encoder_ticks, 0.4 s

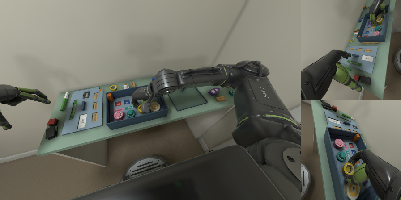R joints 84 44 -86 132 61 -68 47, 372 -53 851, -2 -2 -100, 71 71 -3, 37, tips 16 20 124, 23 73 126, 6 71 125, -10 43 56, -22 42 51. L joints 28 72 4 116 98 -91 -12, 381 340 966, 0 0 -100, -72 70 0, 96, tips 15 12 123, 24 -105 124, 6 -106 125, -10 -40 66, -21 -39 60. Torso joints 303. Base. Head -15 52. Camera 94 -19 1265, 60 -17 -79, -27 -96 0
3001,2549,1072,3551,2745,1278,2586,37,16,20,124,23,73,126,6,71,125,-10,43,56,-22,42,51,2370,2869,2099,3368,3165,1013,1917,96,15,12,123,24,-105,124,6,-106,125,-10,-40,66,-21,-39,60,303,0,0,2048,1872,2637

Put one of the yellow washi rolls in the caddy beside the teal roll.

2992,2550,1067,3551,2733,1282,2586,22,17,35,121,23,65,124,6,64,122,-10,43,56,-21,42,51,2370,2869,2099,3368,3165,1013,1917,96,15,12,123,24,-105,124,6,-106,125,-10,-40,66,-21,-39,60,303,0,0,2048,1872,2637
